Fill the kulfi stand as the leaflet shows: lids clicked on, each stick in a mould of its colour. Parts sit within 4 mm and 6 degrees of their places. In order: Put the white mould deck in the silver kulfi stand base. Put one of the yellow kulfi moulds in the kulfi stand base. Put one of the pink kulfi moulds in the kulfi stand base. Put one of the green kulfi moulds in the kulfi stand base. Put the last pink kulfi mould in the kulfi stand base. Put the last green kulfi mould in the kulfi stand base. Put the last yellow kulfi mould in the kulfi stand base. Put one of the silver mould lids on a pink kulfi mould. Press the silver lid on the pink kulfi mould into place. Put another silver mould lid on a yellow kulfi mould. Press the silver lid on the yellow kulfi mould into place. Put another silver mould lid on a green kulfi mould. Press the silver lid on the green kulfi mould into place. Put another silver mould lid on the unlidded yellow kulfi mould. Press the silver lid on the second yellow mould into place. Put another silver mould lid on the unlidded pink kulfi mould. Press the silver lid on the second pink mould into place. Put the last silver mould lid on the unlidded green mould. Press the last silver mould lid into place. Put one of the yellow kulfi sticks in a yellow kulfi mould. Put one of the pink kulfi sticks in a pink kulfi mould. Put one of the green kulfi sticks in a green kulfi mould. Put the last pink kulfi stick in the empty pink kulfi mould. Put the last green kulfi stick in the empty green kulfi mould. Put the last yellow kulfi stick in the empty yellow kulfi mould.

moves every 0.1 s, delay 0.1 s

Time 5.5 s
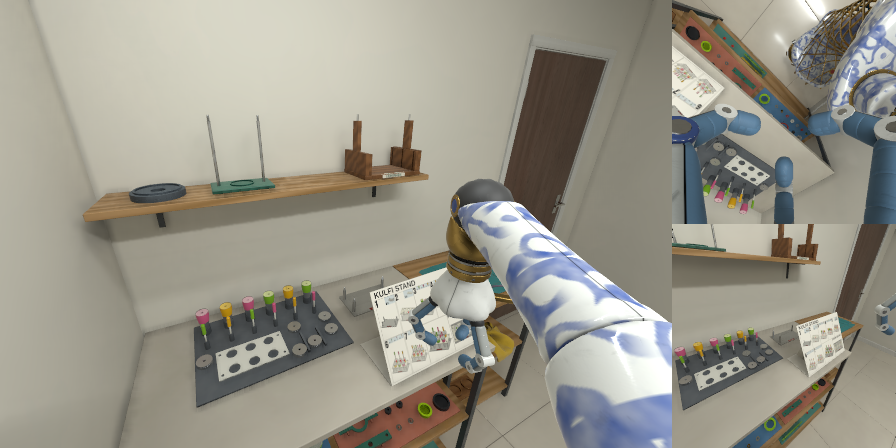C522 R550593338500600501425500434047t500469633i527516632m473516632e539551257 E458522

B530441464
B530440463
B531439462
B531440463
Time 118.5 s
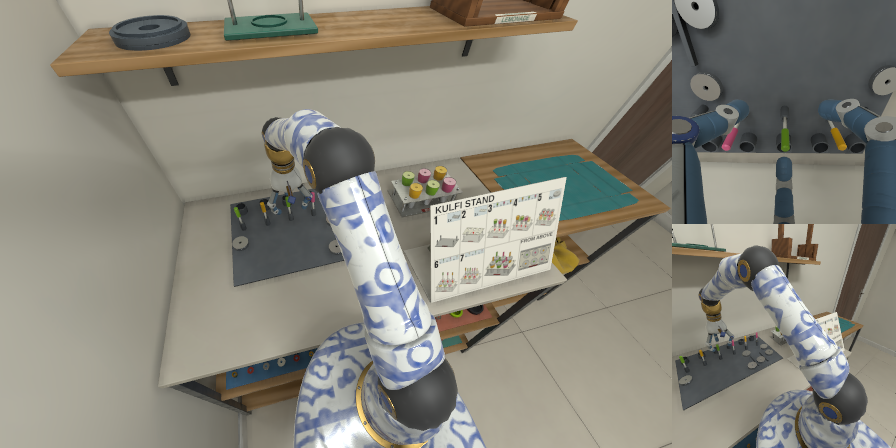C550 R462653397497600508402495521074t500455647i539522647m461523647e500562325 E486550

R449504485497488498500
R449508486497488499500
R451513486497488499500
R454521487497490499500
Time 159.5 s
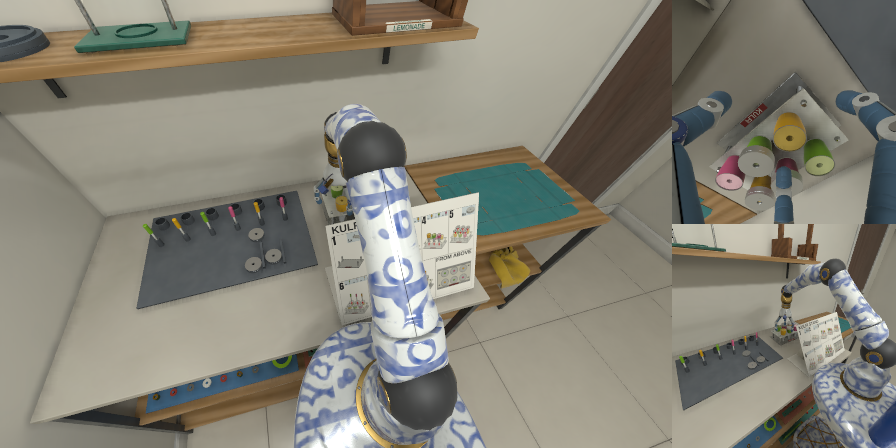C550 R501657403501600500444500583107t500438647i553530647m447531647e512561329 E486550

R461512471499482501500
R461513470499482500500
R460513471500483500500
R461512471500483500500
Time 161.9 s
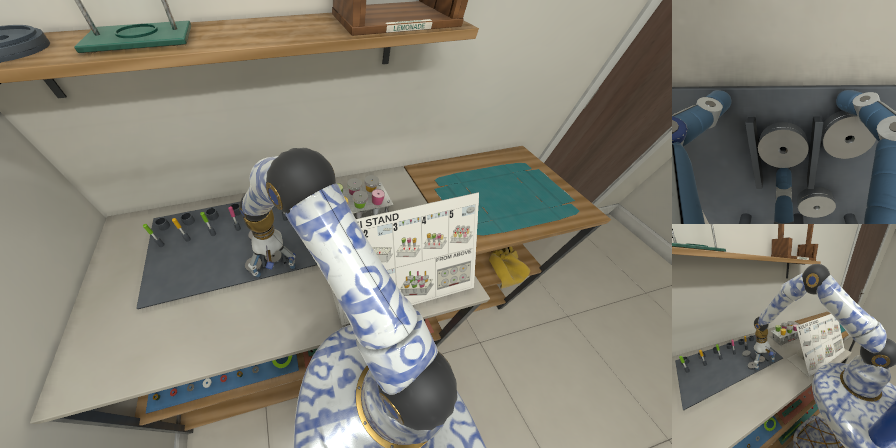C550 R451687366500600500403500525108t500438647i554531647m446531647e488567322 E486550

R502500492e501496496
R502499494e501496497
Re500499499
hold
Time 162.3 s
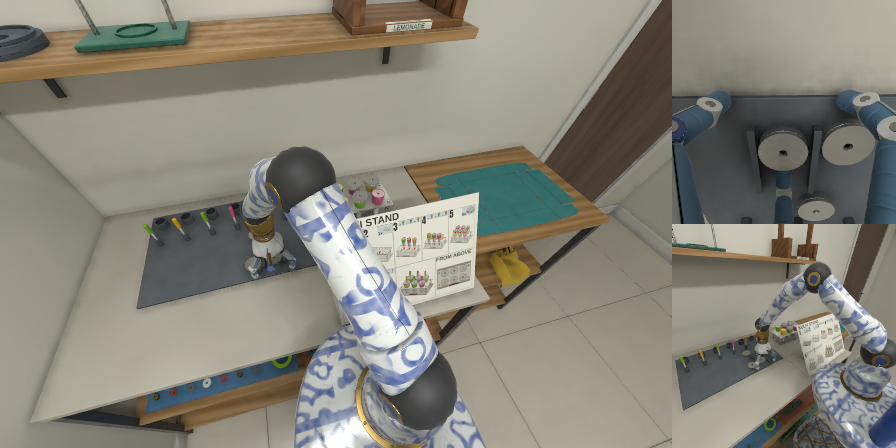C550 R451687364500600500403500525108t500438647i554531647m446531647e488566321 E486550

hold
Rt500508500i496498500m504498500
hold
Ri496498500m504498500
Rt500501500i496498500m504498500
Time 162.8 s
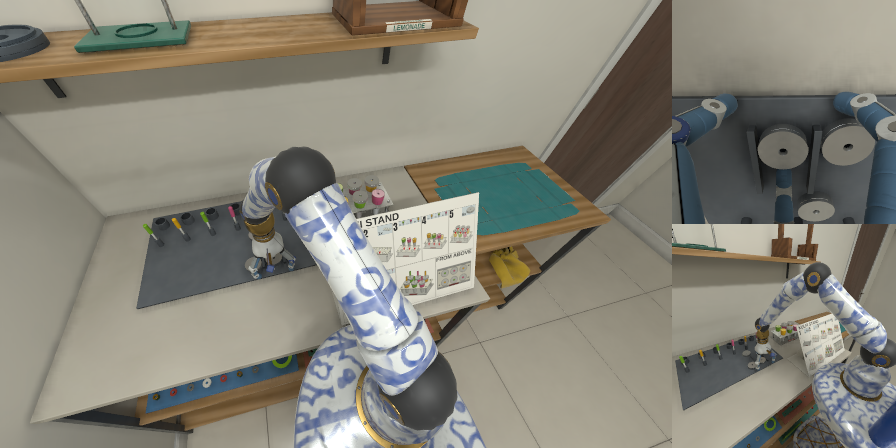C550 R451687364500600500403500525099t500445647i551529647m449529647e488566321 E486550

Ri496498500m504498500
Ri496498500m504498500
Rt500502500i496498500m504498500
Rt500503500i496498500m504497500
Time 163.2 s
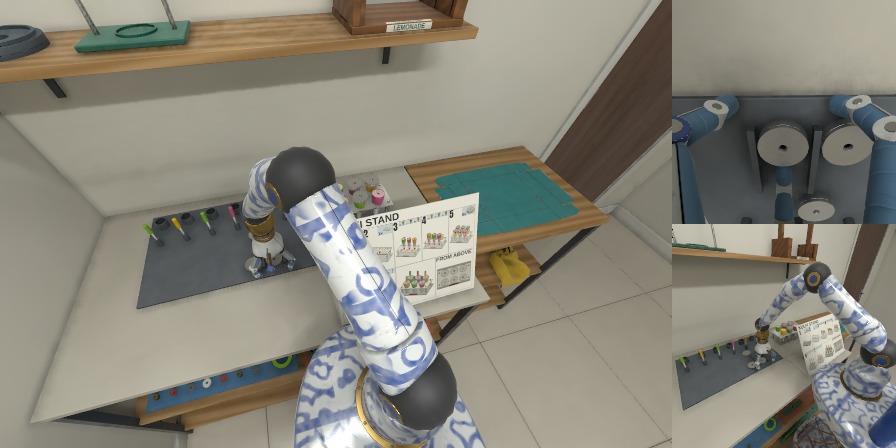C550 R451687364500600500403500525093t500445647i547527647m453527647e488566321 E486550

Rt500503500i496498500m504497500
Rt500503500i496497500m504497500
Rt500504500i496497500m504498500
Rt500504500i496497500m504498500
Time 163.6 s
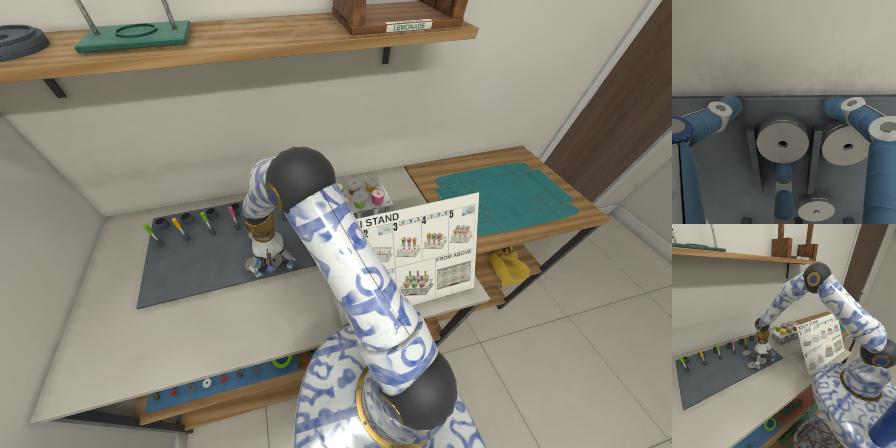C550 R451687364500600500403500525083t500449647i542524647m457524647e488566321 E486550

Rt500505500i496498500m504498500
Rt500505500i495498500m504498500
Rt500505500i495498500m504498500
Rt500505500i495498500m504498500
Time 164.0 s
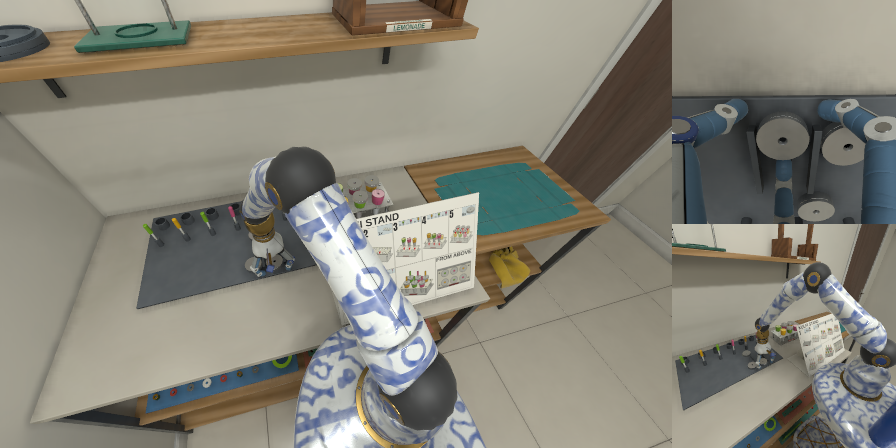C550 R451687364500600500403500525073t500455647i537522647m462522647e488566321 E486550

Rt500505500i496497500m504497500
Rt500505500i496497500m504497500
Rt500505500i496497500m505497500
Rt500505500i495497500m505498500
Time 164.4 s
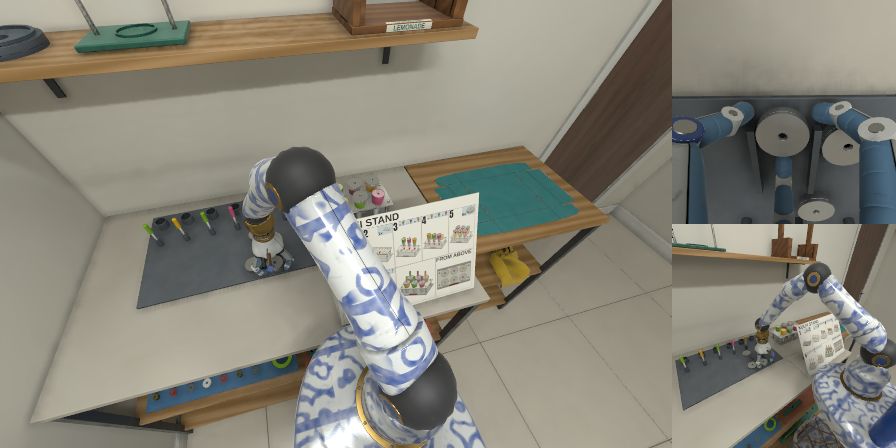C550 R451687364500600500403500525062t500461647i532519647m466519647e488566321 E486550

Rt500505500i495497500m505498500
Rt500505500i495497500m505497500
Rt500505500i495497500m505497500
Rt500502500i498499500m501499500
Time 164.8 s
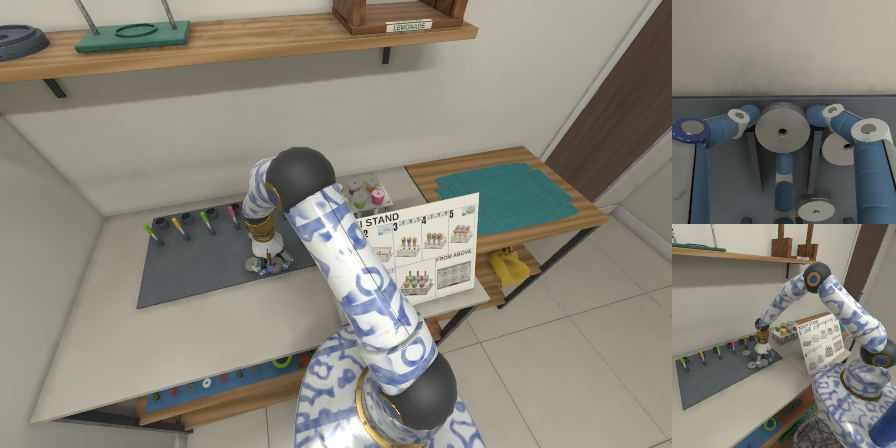C550 R451687364500600500403500525050t500466647i527516647m471517647e488566321 E486550

R500498500t500504499i495497498m505497498
R501488501500501500500t500507498i491495497m509495497
R505477504500503500500t500510496i488493495m512493495
R515472513501506500500
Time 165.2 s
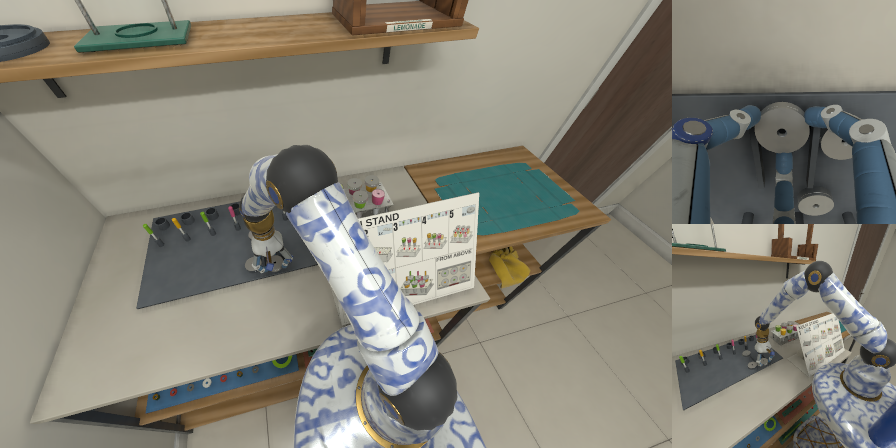C550 R452684364500600500404500526047t500468647i526515647m472516647e489565321 E486550

R526473523502508500500t500505498
R534475530503510499500m507497498
R538479534503511498500t500496501i493496498m498501501
R536480534503511499500t500500501i496497500m499500501
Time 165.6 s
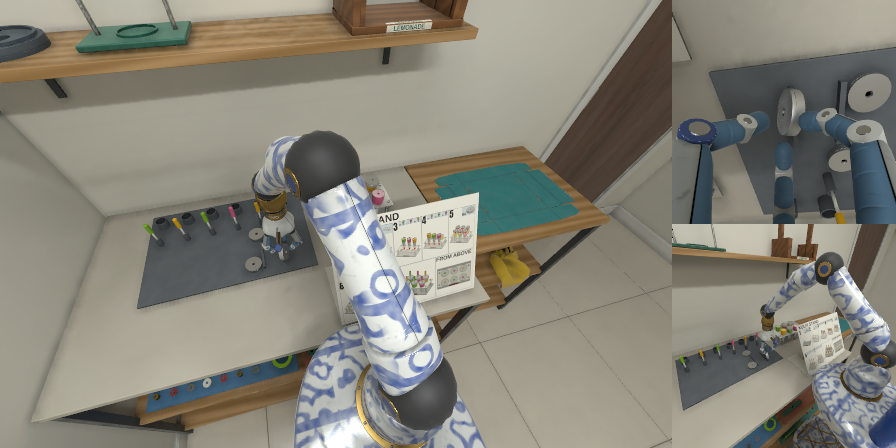C550 R462672374500600503408499538028t500476644i518511643m482510643e496558319 E486550

R534478533503511499500t500502501i498498501m501499501
R535477532503510499500t500497502i504502503m497502503
R534477532504510500500t500500502i501500503m499501503
R534477532504511500500t500501501i499500502m500500502
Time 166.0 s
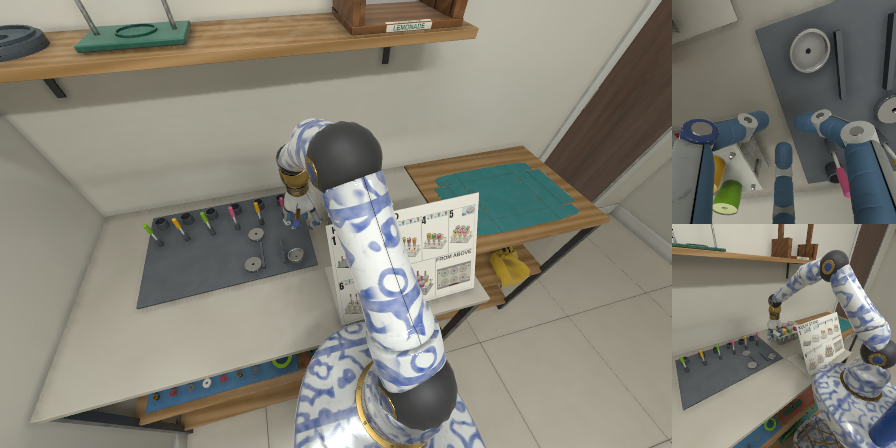C550 R478662388502600507415498552031t500474646i518510645m480511645e503556321 E486550

R535478532503511500500m503499501
R534478532503510500500t500504500i496498500m504498500
R533478531504510500500t500504500i496497500m504498500
R532480529504509500500t500504501i496497500m505497500
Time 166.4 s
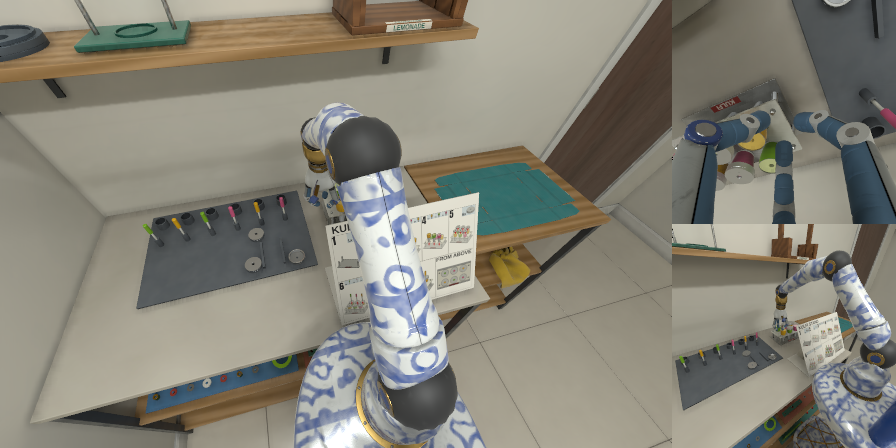C550 R493652402503599512424495565025t500477646i516509647m482511647e509556323 E486550

R528482526503508500500t500504500i495497500
R522485521t500504500i495498500m504497500
R516490515t500505500i495498500m505497500
R509495508t500505500i495497500m505497500
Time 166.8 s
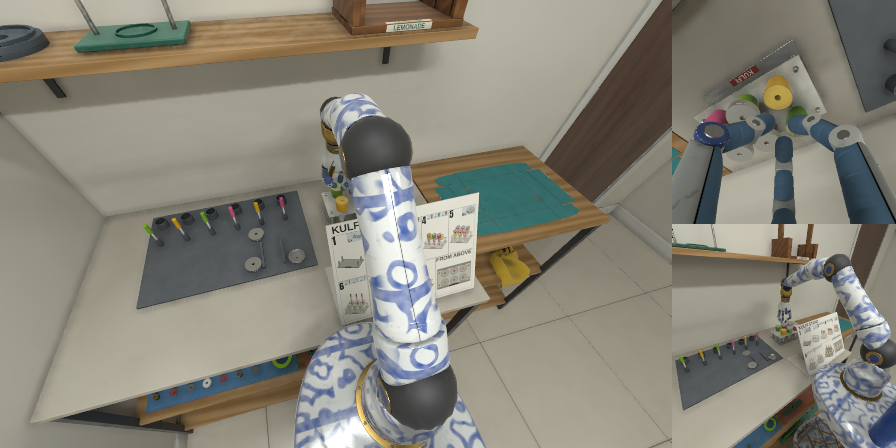C550 R504645412504599514430492571014t500483646i511506647m487508647e513558327 E486550

Rt500505500i495497500m505497500
Rt500505500i495497500m505497500
Rt500505500m505497499
R500501499500500499500t500499500i505503499m497502499
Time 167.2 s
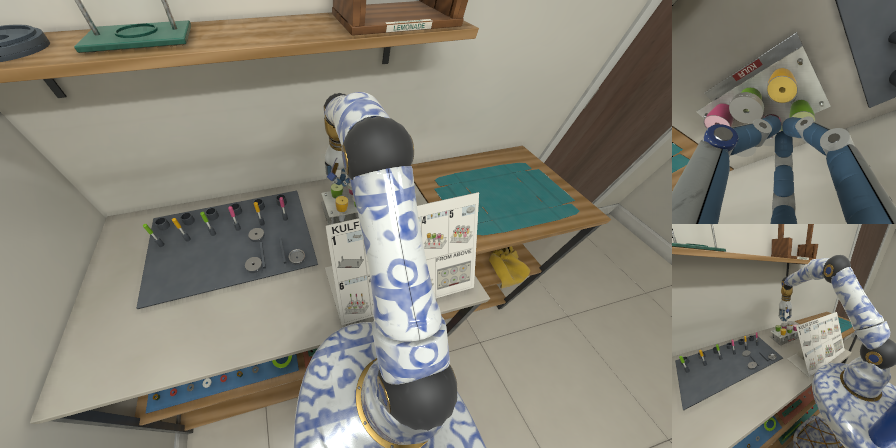C550 R505644414504599515430492571002t500489647i506503647m492504647e514559328 E486550

R497505493498497493500t500492500i510506499m492505499
R494510487495494487500t500486500i515509499m487508500
R492513484494492484500t500483500i517510500m484509500
R493514484493492484500t500482500i517510500m483510500
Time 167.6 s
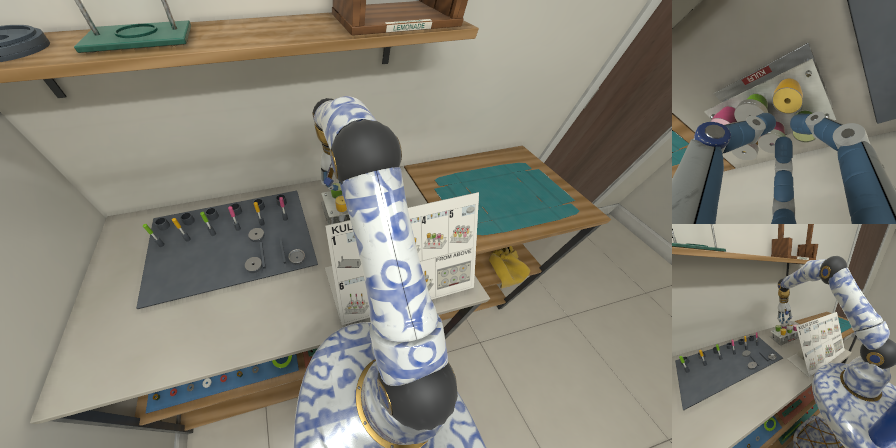C550 R504647410516598511426505567023t500480647i516509646m483509647e511560328 E486550

R493514483492493484500t500482500i517510500m483510500
R493514484492493484500t500484500i515509500m485509500
R493514484492493484500
R493514484491492484500
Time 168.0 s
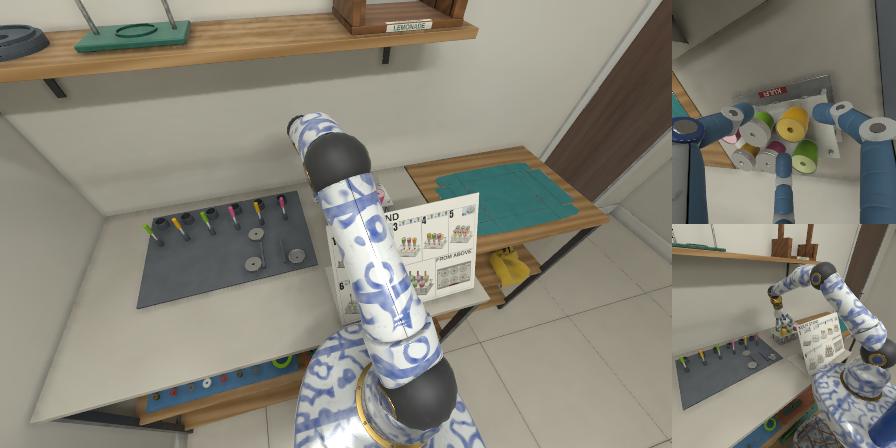C550 R502653403538593503423530556066t500458647i535521646m465520647e501565328 E486550

R493514484491493484500
R494515484491494485500
R494515483490494485500
R494515483489494485500
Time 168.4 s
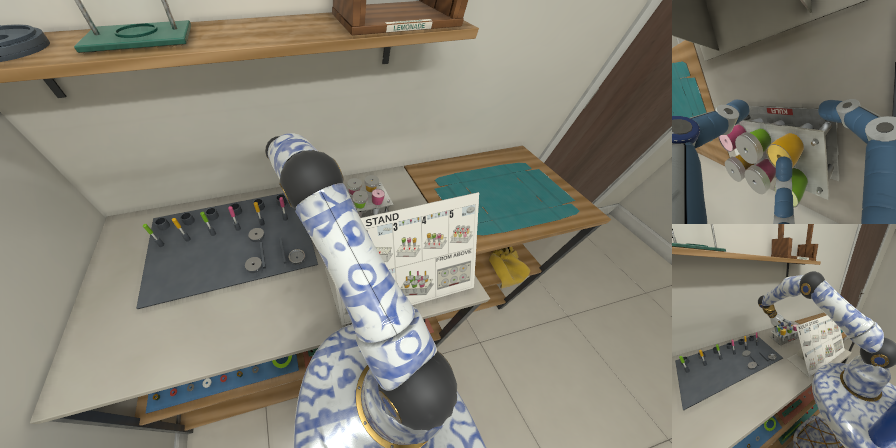C550 R499659396558581496428554543073t500455647i538522646m461522646e491573329 E486550

R493515484489494485500
R493515484489494485500
R494515484488495485500
R495514484488496486500
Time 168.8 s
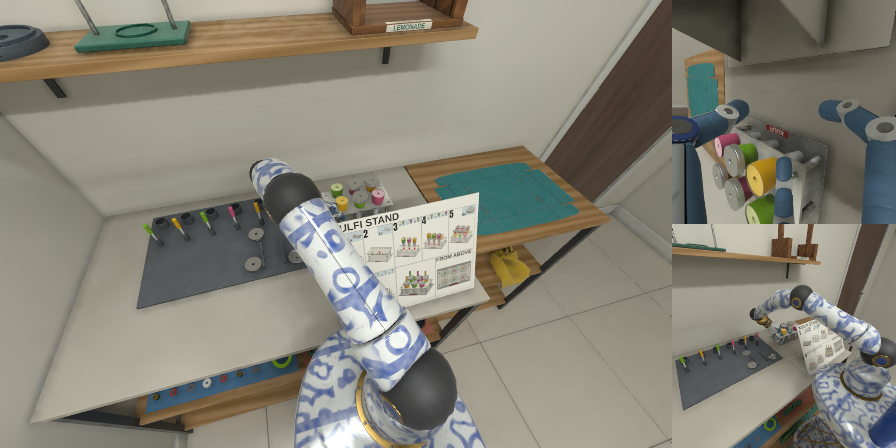C550 R497665388575565490439575526073t500455647i538523646m461522646e482585330 E486550

R494515484488496486500
R494515483489496487500
R494515483493498492500
R495513484
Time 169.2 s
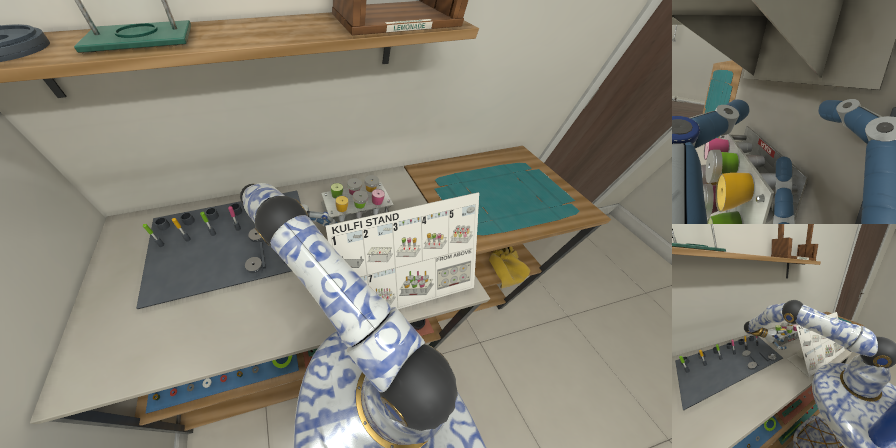C550 R495671381587547485454588509073t500455647i538523646m461522646e476598331 E486550

R497508489499500499500
R499503496
hold
hold
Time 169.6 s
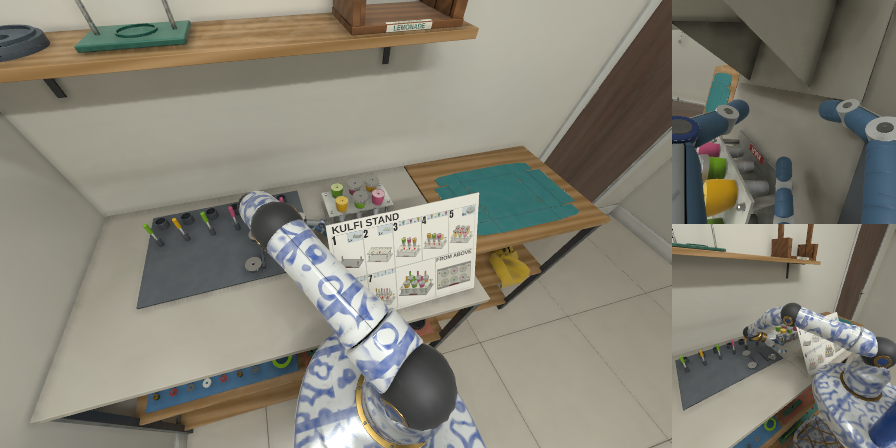C550 R493674377588545484456589508073t500455647i538523646m461522646e473601330 E486550

hold
B500507500
B500518500
B500529501
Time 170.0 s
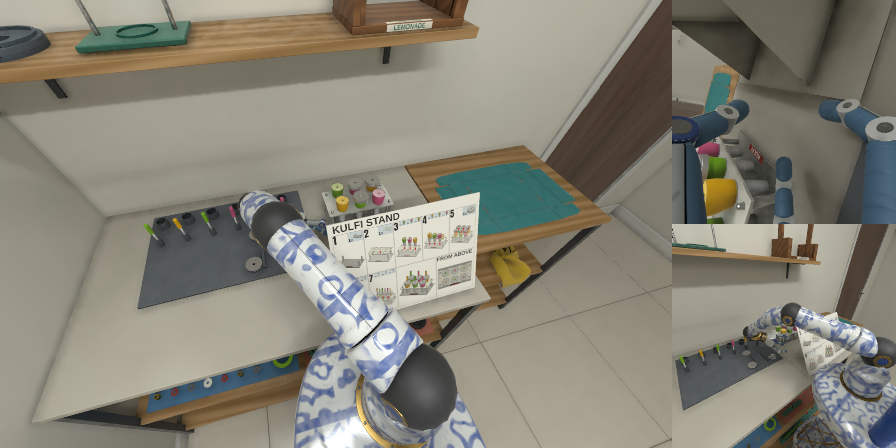C550 R493675377588545484455589508073t500455647i538523646m461522646e473601330 E486550

B500536501
B500539501
B500537500
B500531500
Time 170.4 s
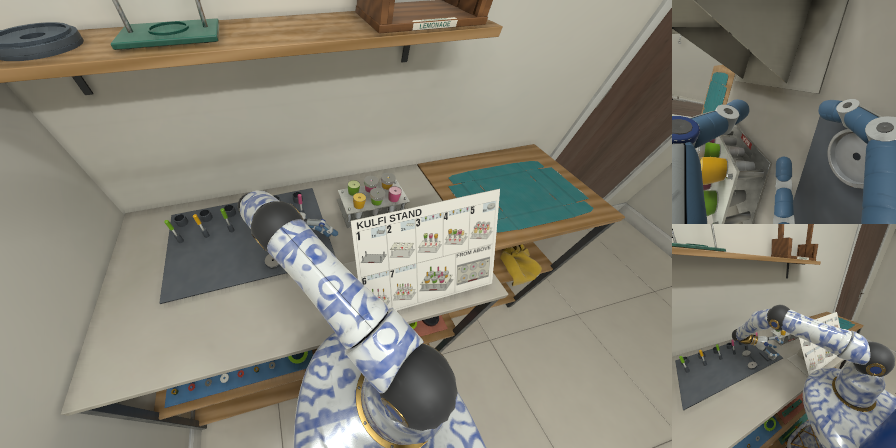C550 R494674377588545484455589508073t500455647i538523646m461522646e476601330 E486550

B500521500
hold
hold
hold
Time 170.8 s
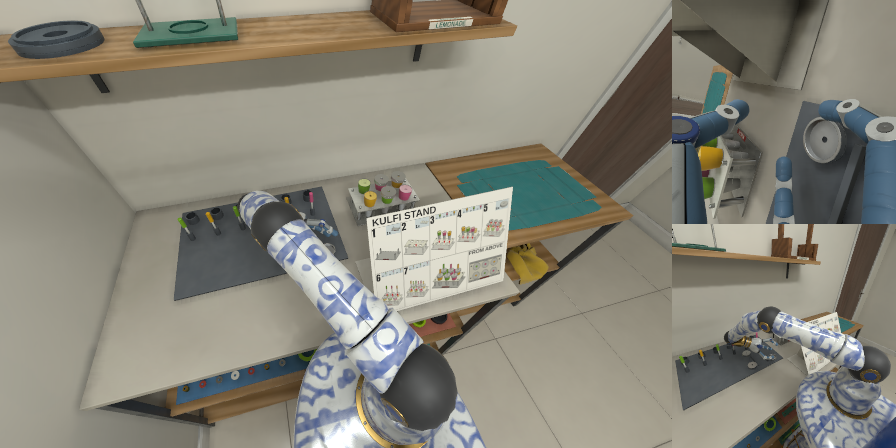C550 R494674377588545484455589508073t500455647i538523646m461522646e474601330 E486550

hold
hold
hold
hold
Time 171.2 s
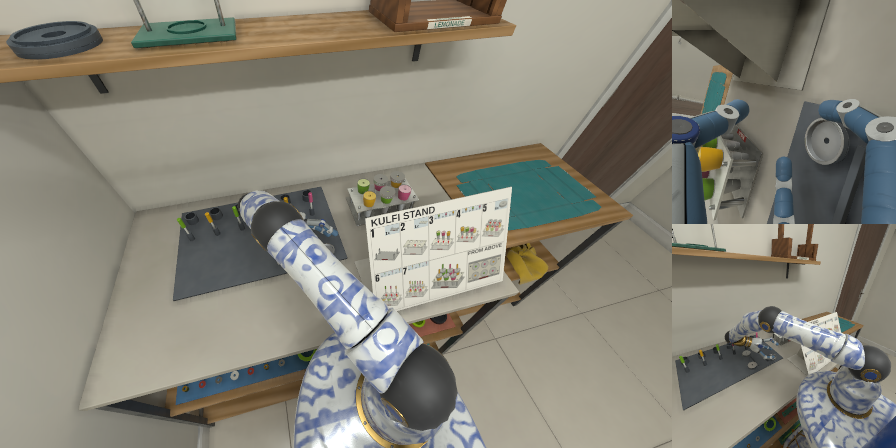C550 R493674377588545484455589508073t500455647i538523646m461522646e473601330 E486550

hold
R500509499
R499518499
R499520499
R500515500
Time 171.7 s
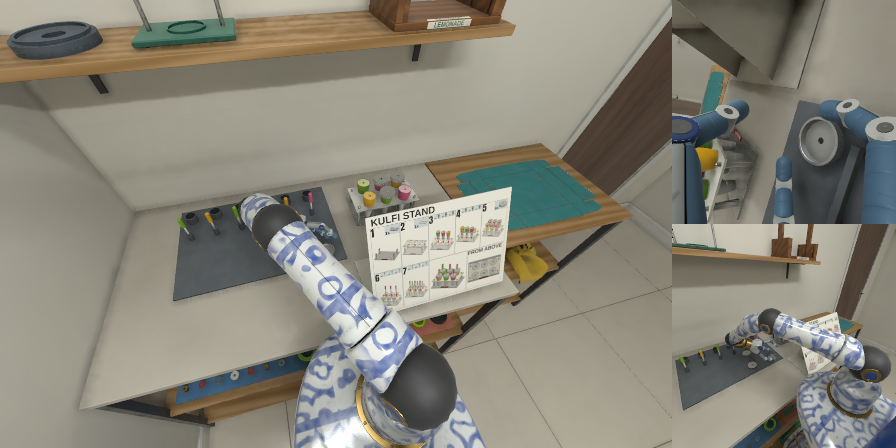C550 R493678377588545484456589508073t500455647i538523646m461522646e473604330 E486550

R501510500
R500506500
R500504500
hold
